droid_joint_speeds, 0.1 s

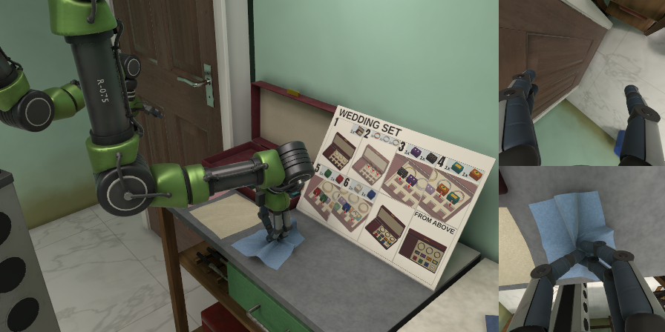R joints 38 -6 95 39 -99 78, 376 -368 834, 0 0 -100, -40 -92 0, 0, tips 0 -4 143, 12 6 145, -12 -2 145. L joints 0 14 85 0 -110 0, 596 221 905, 48 0 -88, -88 0 -48, 126, tips 0 75 145, 12 -74 147, -12 -74 147. Torso joints 734. Camera -424 -798 1514, 75 46 -47, 51 -86 -4

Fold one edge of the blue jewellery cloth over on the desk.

[0.01, 0.00, 0.09, 0.01, -0.07, 0.04, 1.00, 0.000, 0.000, 0.000, 0.000, 0.000, 0.000, 0.000, 0.000, 0.000, 0.00, 0.00, 0.00, 0.00, 0.00, 0.00, 0.00, 0.000, 0.000, 0.000, 0.000, 0.000, 0.000, 0.000, 0.000, 0.000, 0.000]
